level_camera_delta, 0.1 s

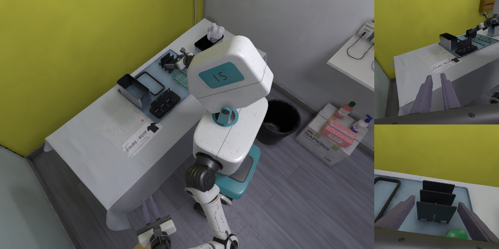R -113 1147 1100, -61 57 55, 67 0 74, 103. L -173 943 151, -38 44 81, 91 0 42, 20. Base. Camera 1990, -1 88 47, 100 1 0

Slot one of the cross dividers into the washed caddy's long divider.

R500500500500500500496
